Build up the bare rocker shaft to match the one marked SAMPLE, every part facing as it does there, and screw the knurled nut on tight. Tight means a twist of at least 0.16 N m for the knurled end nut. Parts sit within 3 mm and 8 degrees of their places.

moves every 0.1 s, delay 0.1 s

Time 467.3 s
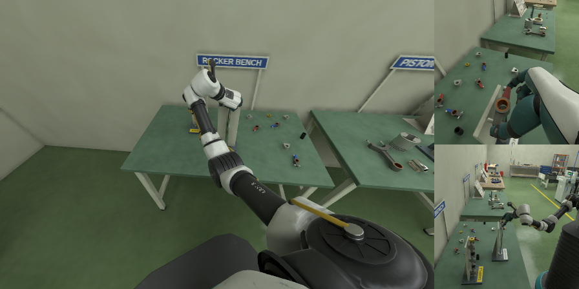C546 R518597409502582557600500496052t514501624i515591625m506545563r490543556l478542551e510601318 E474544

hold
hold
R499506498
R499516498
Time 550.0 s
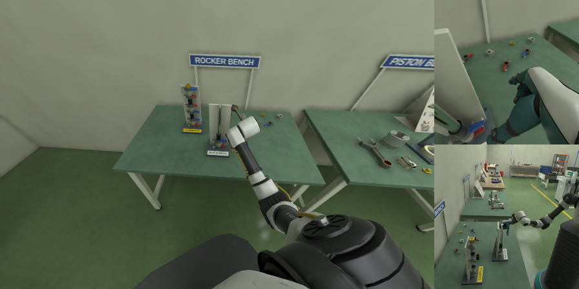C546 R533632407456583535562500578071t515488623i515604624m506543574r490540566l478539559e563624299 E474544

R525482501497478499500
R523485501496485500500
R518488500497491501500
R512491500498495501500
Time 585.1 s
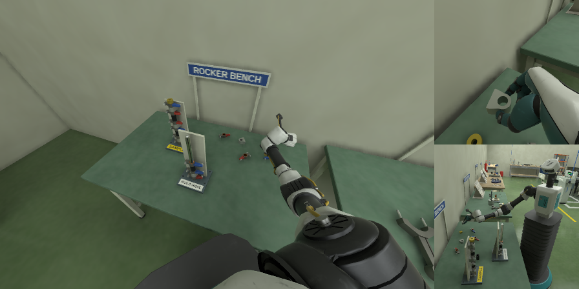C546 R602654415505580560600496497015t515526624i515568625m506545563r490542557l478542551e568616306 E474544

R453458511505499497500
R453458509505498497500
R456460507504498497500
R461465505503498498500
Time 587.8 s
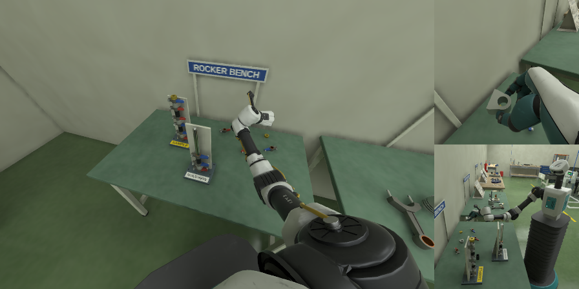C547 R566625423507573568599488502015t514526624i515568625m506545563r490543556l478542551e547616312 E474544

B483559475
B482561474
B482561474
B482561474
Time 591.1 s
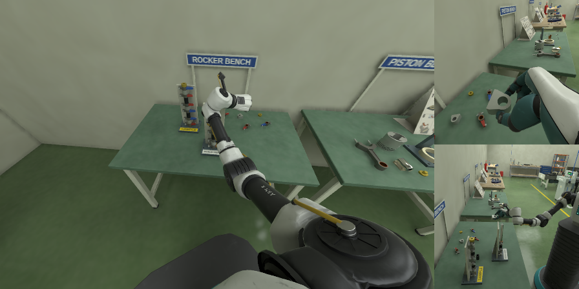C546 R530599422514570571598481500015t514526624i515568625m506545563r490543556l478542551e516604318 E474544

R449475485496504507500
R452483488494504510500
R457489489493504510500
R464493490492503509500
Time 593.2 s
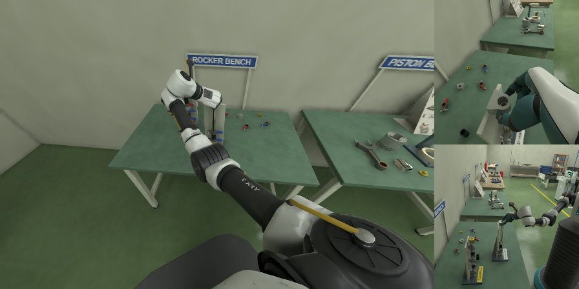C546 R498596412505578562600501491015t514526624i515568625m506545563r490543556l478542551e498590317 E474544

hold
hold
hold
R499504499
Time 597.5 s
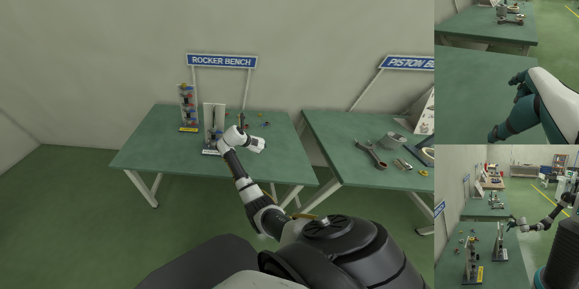C546 R561646389515583553598495480065t515492624i515602625m506543574r490541566l478539560e551630294 E474544

R560514504499492498500
R561514506500492499500
R562513508501493501500
R562511509502493502500
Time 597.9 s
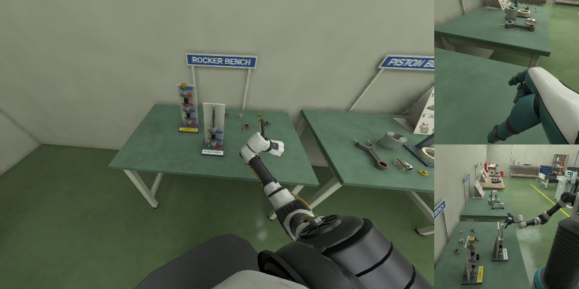C546 R586653392511583554599493491065t515492624i515602625m506543574r490541566l479539560e575624290 E474544

R561508509503495503500
R561505509504496504500
R553500508504498504500
R544496505504499504500
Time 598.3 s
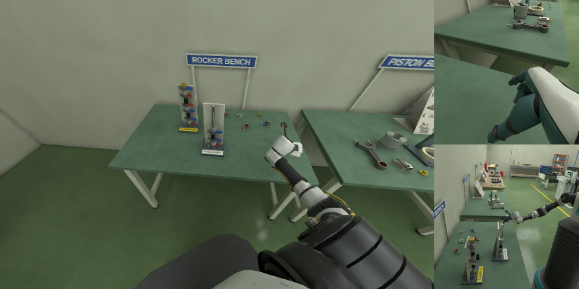C546 R608657396503582557600498498065t515492624i515602625m506543574r490541566l479539560e589615289 E474544

R530495503504500503500
R518495501503500502500
R508497500
hold
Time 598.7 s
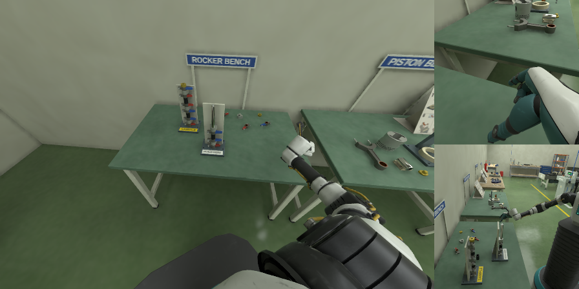C546 R621656399499579562600503499065t515492624i515602625m506543574r490541566l479539560e597608289 E474544

hold
hold
B501498503
B503493510
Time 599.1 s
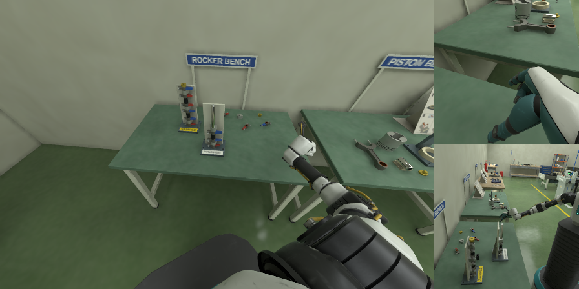C546 R622656399499579562600503498065t515492624i515602625m506543574r490541566l479539560e597608289 E474544

B506486522
B510479534
B513472545
B516465554
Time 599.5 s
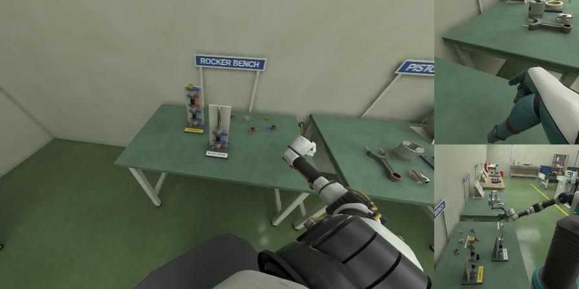C546 R623656399499579562600503499065t515492624i515602625m506543574r490541566l479539560e597608290 E474544

R499499501 B519460563
B522455571
B524453575
B525451578
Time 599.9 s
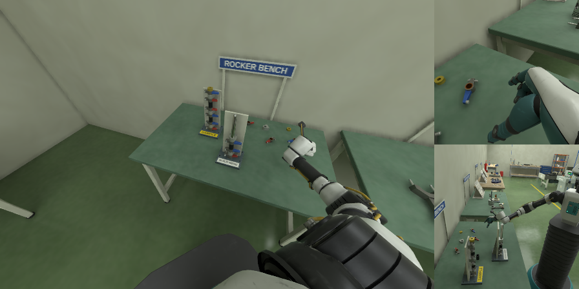C546 R622656399499579562600503498065t515492624i515602625m506543574r490541566l479539560e596608289 E474544

B526449581
B526450581
B525451579
B524453575
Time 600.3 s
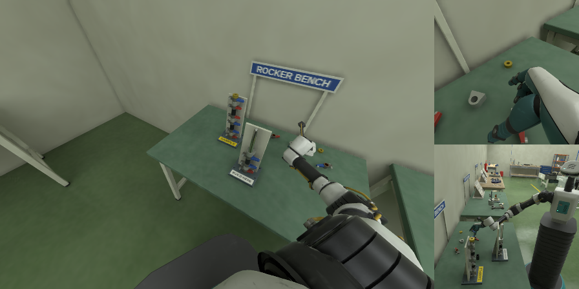C546 R622656399499579562600503498065t515492624i515602625m506543574r490541566l479539560e596608289 E474544

B521457568
B519462561
B516467553
B513473542
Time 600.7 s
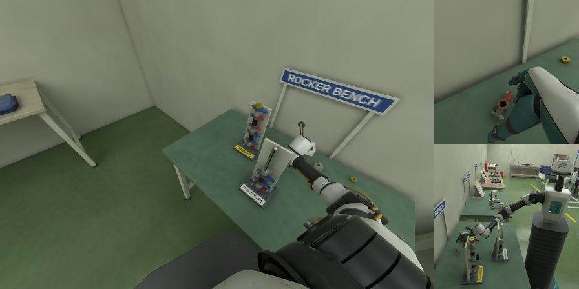C546 R622656398499579562600503498065t515492624i515602625m506543574r490541566l479539560e596607288 E474544

B509480532
B505487520
B502495509
hold
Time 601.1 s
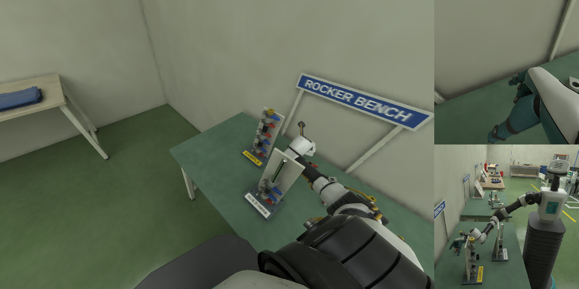C547 R622656398499579561600503498065t515492624i515602625m506543574r490541566l479539560e597607287 E474544

hold
hold
hold
hold
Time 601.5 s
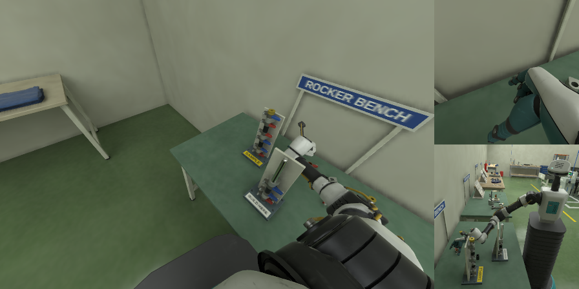C546 R622656399499579562600503498065t515492624i515602625m506543574r490541566l479539560e597608289 E474544

hold
hold
hold
hold
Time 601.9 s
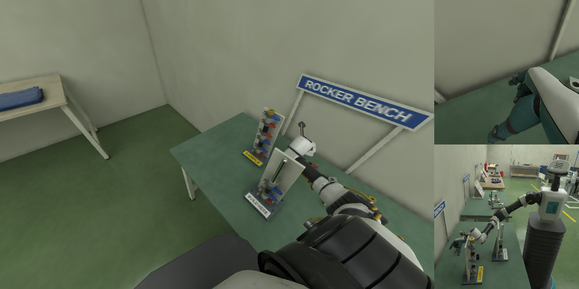C546 R622656399499579562600503498065t515492624i515602625m506543574r490541566l479539560e597608289 E474544

hold
R505501493499503500500
R511504485499506500500
R520510475498511499500
R526513467497515499500
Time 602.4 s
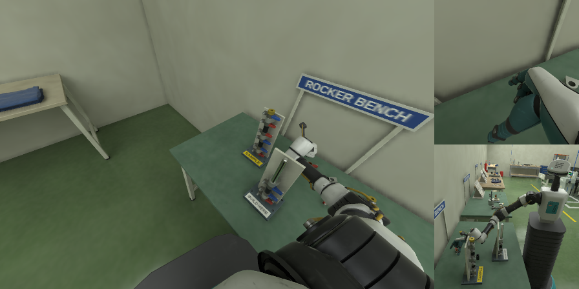C546 R625657396501579561600503494065t515492624i515602625m506543574r490541566l479539560e598607287 E474544

R528514464497516499500
R526511466497515499500
R519510475498511499500
R511508486499506499500
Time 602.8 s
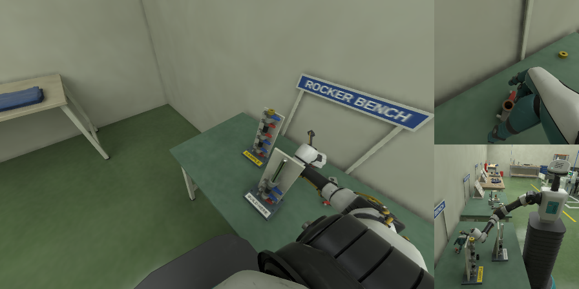C546 R638664381516582555596501471065t515492624i515602625m506543574r490541566l479539560e602605283 E474544

R504505494
R501501499500501500500
R499499500
hold
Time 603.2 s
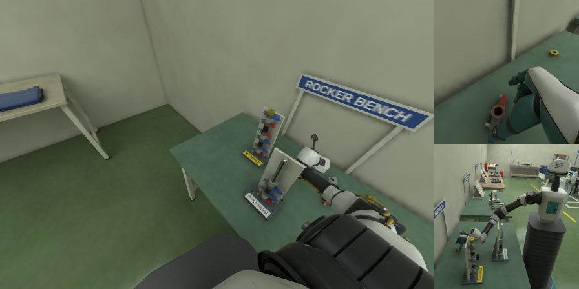C546 R640666379518582555595500468065t515492624i515602625m506543574r490541566l479539560e601606283 E474544

hold
hold
R499504501
R500510502
R500515503
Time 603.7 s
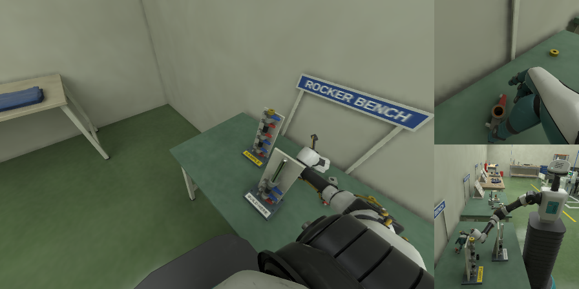C546 R640668380518582554595500468065t515492624i515602625m506543574r490541566l479539560e599609284 E474544

R501516503
R500514503
R500510502
R499504501
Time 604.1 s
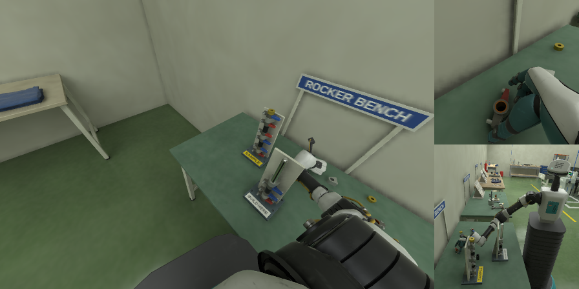C546 R641674381518582554595500468065t515492624i515602625m506543574r490541566l479539560e593613286 E474544

hold
hold
hold
Rt500505500i500493501
hold
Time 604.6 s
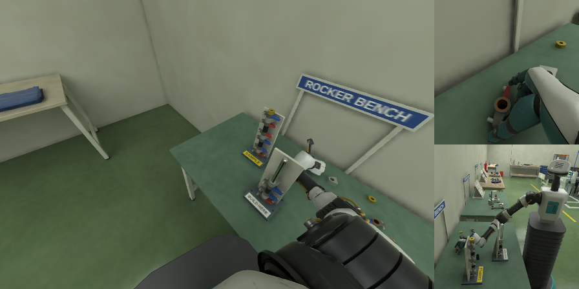C546 R641676381518582555595500468065t515492624i515601625m506543574r490541566l479539560e592614287 E474544

Rt500504500i500494500
Rt500504500i500496500
Rt500505500i500496500
Ri500495500
Rt500502500i501497500
Rt500509501i501490501m500500498r500500498l500500498
R499498499t500517501i501483501m500500497r500500497
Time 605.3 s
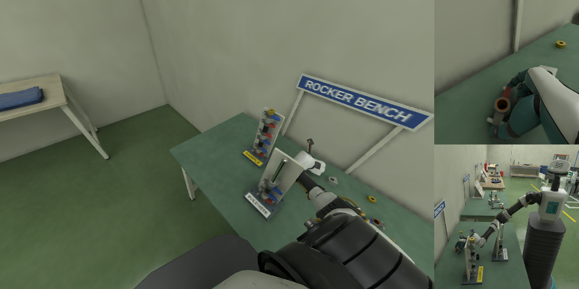C546 R641676381518582554595500468054t515499624i515592625m506543574r490541566l478539560e592614287 E474544

Rt501520501i501481501m500500497l501500497
Rt501521500i501480500m500500497r500500497
R499498499499500500500m500500497r500500497l501501498
Rt501520500m500500497l501501498
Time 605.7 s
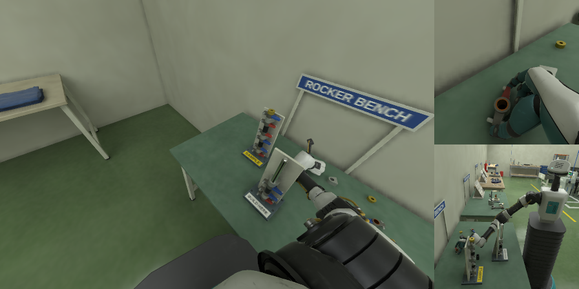C546 R641676381518582554595500468051t515501625i515591626m507544570r490540562l479539556e592614287 E474544

Rm500500497r500500497l500500498
Rm500500497l500500498
R499494499
R499487499m500500497r500501497l500501498
R498477502501500500500
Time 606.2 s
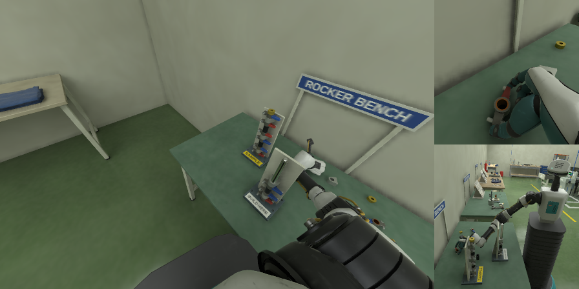C546 R640675381518582554595500468051t515501625i515591626m507544566r490540559l479540554e592614287 E474544

R495468508502498500500
R489461516502495500500m500501499r500501499l500501498
R483456526504491499500
R479454531505489499500
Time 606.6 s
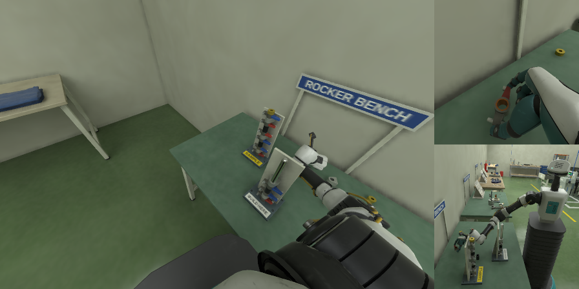C546 R638664385517581556596501471051t515501625i515591626m507544564r490541557l478541552e598608286 E474544

R477453533506488499500t502520500m500501499r499501499
R477454532506488499500
R477455530506488500500
R479457526506489500500
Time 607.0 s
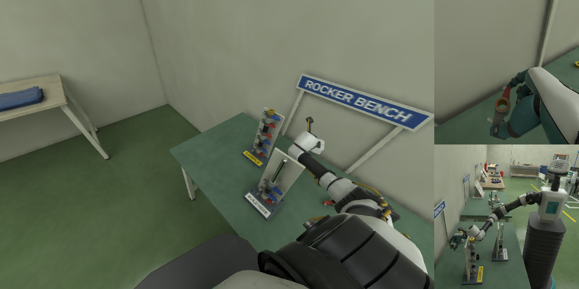C546 R628644400507576565599501489052t515501625i515591626m506545562r490543556l478542550e601600291 E474544

R483463520505491499500
R487472514504493500500
R491479509503495500500
R495488504
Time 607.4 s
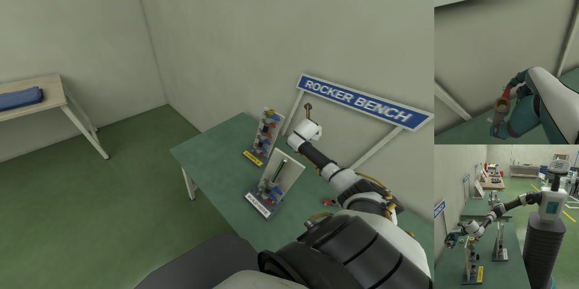C546 R622631408499572570600501500052t515501625i515591626m506545562r490543556l478542550e602597293 E474544

R498494500501499500500
R499497499
hold
hold
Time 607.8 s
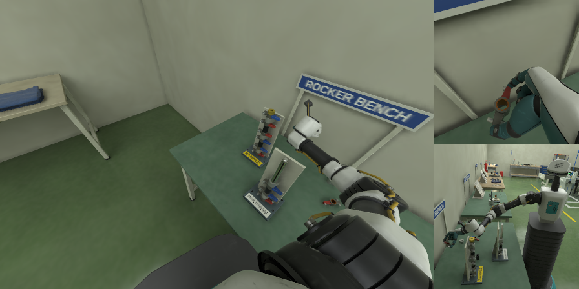C546 R620629409497571571600501503052t515501625i515591626m506545562r490543556l478542550e603596293 E474544

B499502497
B497507490
B495514479
B492522467
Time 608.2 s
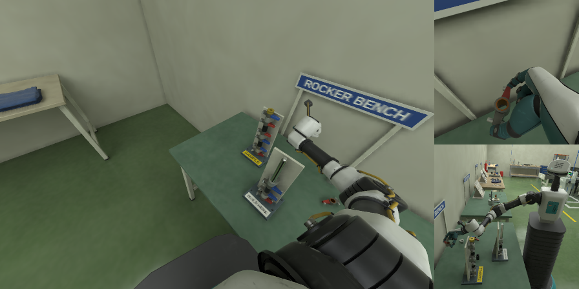C547 R620630409497571570600501503052t515501625i515591626m506545562r490543556l478542550e602596290 E474544

R498494495 B489529456
R499495496500500500500 B487536446
B485541437
B484546430
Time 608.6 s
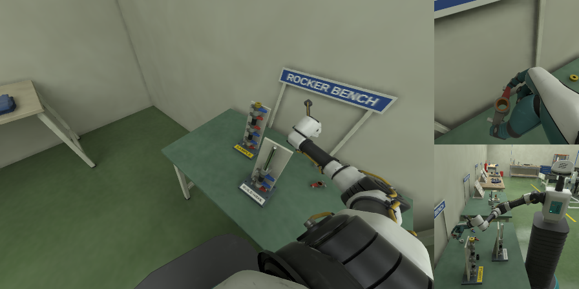C546 R620629409497571571600501503052t515501625i515591626m506545562r490543556l478542550e602595289 E474544

B483550425
B482553422
B482554420
R499498498 B482554419
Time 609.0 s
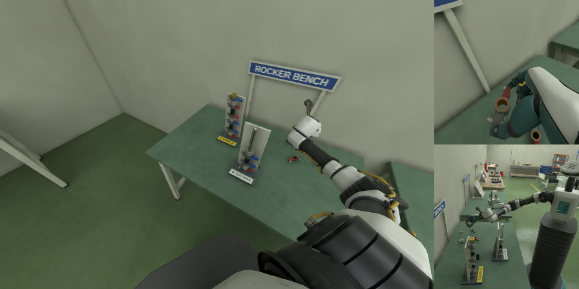C546 R620629409497571571600501503052t515501625i515591626m506545562r490543556l478542550e602596288 E474544

B482553420
B483551423
B484548428
B485543436
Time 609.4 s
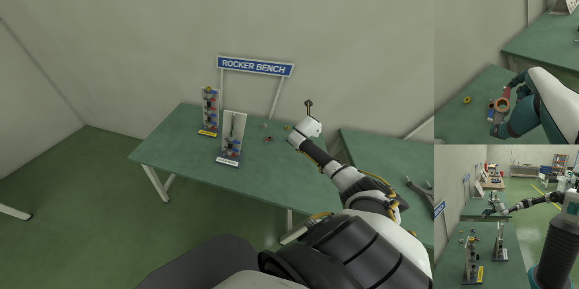C546 R620629409497571571600501503052t515501625i515591626m506545562r490543556l478542550e602596294 E474544

B487537444
B489531453
B491524462
B493517474
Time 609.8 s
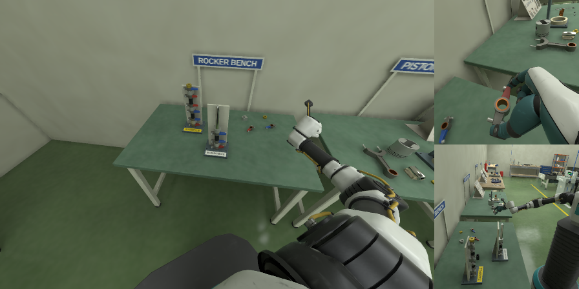C546 R621629410497571571600501503052t515501625i515591626m506545562r490543556l478542550e603596292 E474544

B496509487
hold
hold
hold
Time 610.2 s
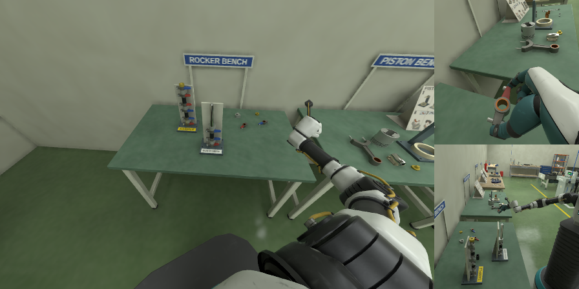C546 R621629410497571571600501503052t515501625i515591626m506545562r490543556l478542550e603596294 E474544

hold
hold
hold
hold
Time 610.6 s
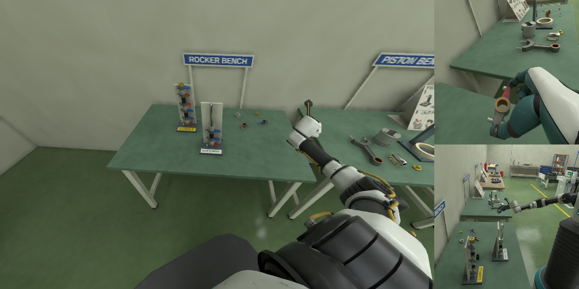C546 R620629409497571571600501503052t515501625i515591626m506545562r490543556l478542550e603596293 E474544

hold
hold
hold
R491496500
R480494502500501501500
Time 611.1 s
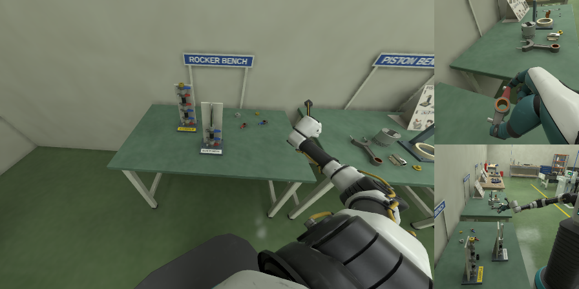C546 R620629409497571570600501503052t515501625i515591626m506545562r490543556l478542550e602597294 E474544

R467490505
R457486507
R447479510500501500500
R441473510
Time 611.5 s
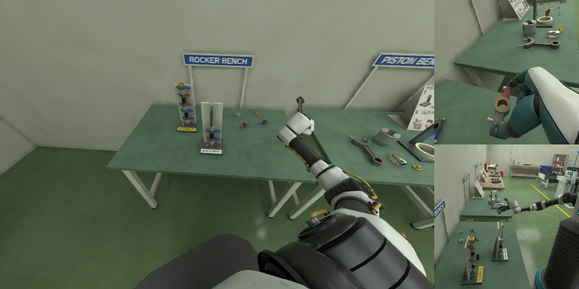C546 R606625412497571570600502502052t515501625i515591626m506545562r490543556l478542550e590607300 E474544

R439468510499502500500
R439466508499502500500
R439466507498503501500t503520500
R440468506498503501500
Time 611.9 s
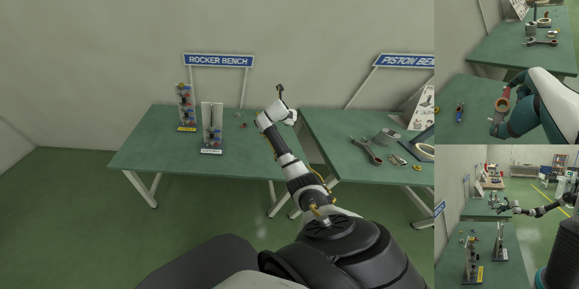C546 R581613415499572569600502499052t515501625i515591626m506545562r490543556l478542550e564612312 E474544

R438469505498503502500
R437472503497503503500
R437474502496502503500
R436475502496501502500
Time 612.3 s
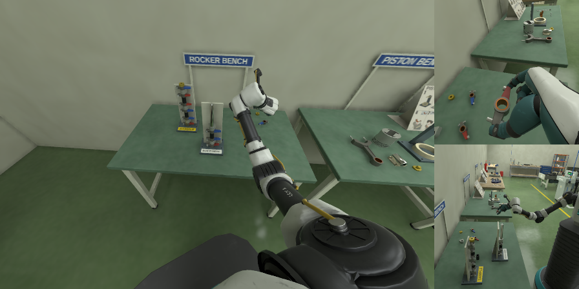C546 R559603417500575567600505494052t516501625i515591626m506545562r490543556l478542550e543609319 E474544

R435477501496501501500
R435480499496500500500
R436482498496499499500
R436484497497499499500t500520500
